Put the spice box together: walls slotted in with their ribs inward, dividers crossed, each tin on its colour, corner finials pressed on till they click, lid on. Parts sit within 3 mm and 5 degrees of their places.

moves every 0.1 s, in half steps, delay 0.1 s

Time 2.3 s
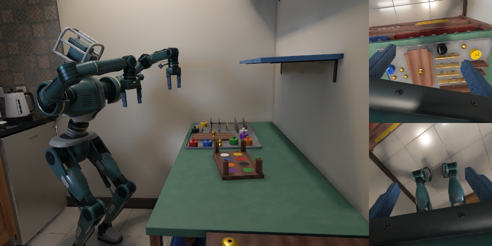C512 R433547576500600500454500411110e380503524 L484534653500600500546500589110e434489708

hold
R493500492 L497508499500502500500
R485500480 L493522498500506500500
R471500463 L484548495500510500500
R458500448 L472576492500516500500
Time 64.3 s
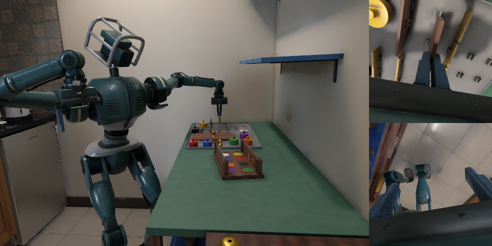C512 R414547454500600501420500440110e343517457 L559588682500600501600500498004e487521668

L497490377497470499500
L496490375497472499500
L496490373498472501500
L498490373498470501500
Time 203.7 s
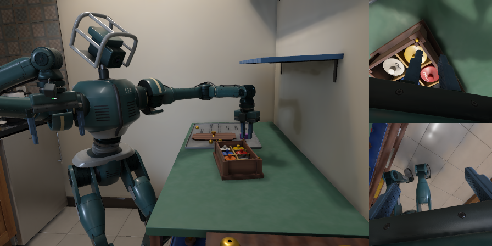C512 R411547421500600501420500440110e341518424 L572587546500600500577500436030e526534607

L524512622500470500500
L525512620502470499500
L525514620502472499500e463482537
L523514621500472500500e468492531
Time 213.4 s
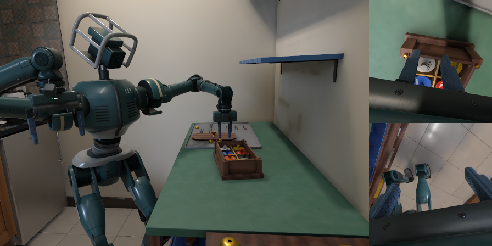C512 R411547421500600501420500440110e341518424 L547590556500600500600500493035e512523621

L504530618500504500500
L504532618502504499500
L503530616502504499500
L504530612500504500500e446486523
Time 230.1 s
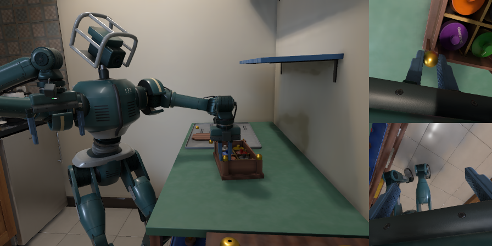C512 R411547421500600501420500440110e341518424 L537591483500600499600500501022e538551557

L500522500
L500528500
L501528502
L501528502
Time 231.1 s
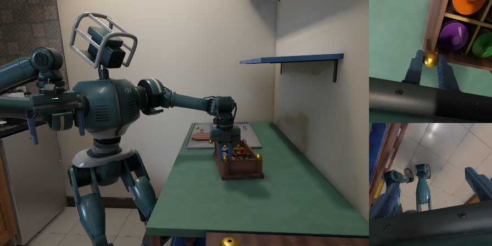C512 R411547421500600501420500440110e341518424 L537592483500600499600500501032e538551557

hold
hold
hold
L500484500
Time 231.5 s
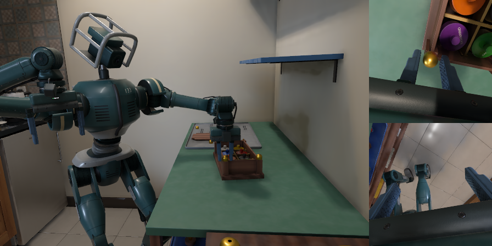C512 R411547421500600501420500440110e341518424 L537592483500600499600500501032e538551557

L501466502500498500500
L506458513500496500500
L512462530500494500500
L524480562503488501500
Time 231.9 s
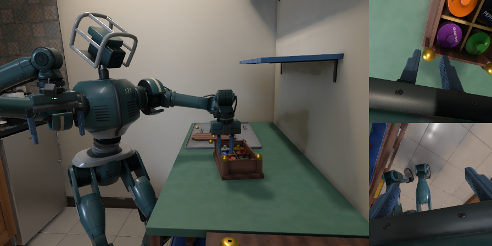C512 R411547421500600501420500440110e341518424 L538584486500600499600500503032e539548559

L535500592504480501500
L539510609503476501500
L537512616503476501500
L534512619504476501500
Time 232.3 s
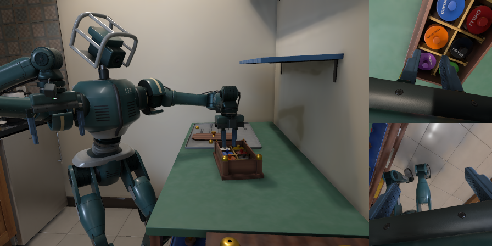C512 R411547422500600501420500440110e341518424 L546585509499600501598500520032e537545581

L530512623504474501500
L526512622503474501500
L520510624503474501500
L516510625504474501500
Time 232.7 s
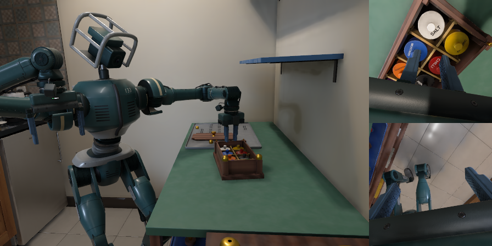C512 R411547422500600501420500440110e341518424 L551587536498600503592501539032e527535605

L514512625504476501503e437448579
L508512625503476501500
L504510625503474501500
L500510626505474503500
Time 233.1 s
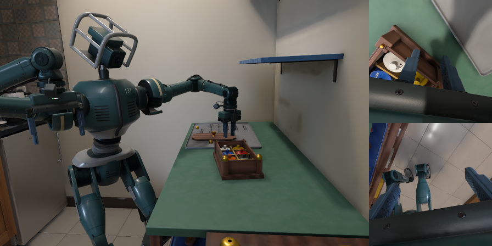C512 R411547422500600501420500440110e341518424 L553590564496600505583500556035e512523621

L495512625503474503500
L491512624503476503500
L487510624504476501500e434474531
L482510623504476501500e437480526
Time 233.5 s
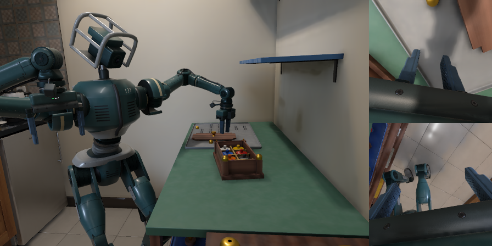C512 R411547421500600501420500440110e341518424 L551593592493600506570500571035e496515629

L480510624503476503500e443482520
L476510623503476503500e445492519
L471510622503476501500e449494516
L467510622503476501500e454496513
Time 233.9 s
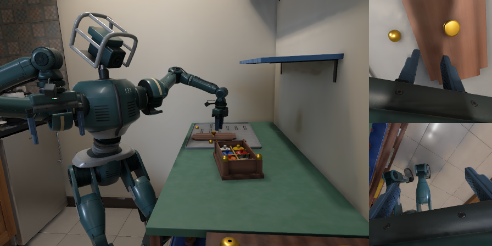C512 R411547422500600501420500440110e341518424 L546595619490599506556500583035e484513634

L466510618503476503500
L461510617503476503500
L460510618501476504500
L457508616501478504500
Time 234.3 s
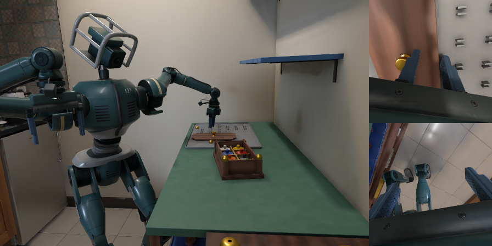C512 R411547422500600501420500440110e341518424 L537597645487599505539501592035e476514636

L452508614503478501500
L450510614503478501500
L449508611503478503500
L449508604501480504500
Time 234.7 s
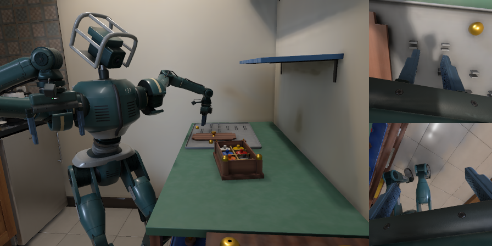C512 R411547422500600501420500440110e341518424 L526599671484599503523501597035e472518638

L452508595501482504500
L465506570503488501500
L480502542503492501500
L491500518
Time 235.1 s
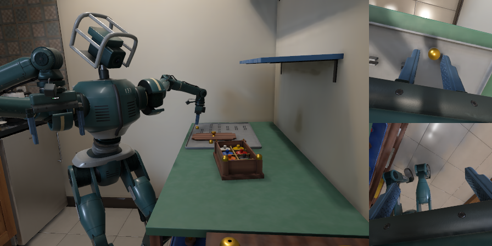C512 R411547422500600501420500440110e341518424 L518601686482598502512501599035e473525638

L499500504
hold
hold
L506508500
L510518499501500497500
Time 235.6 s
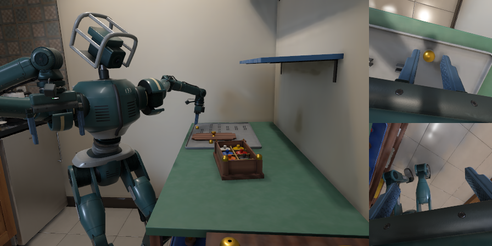C512 R411547421500600501420500440110e341518424 L518601687482598502512500599035e474525638

L510528499
L506534500
L504532501
L502524499
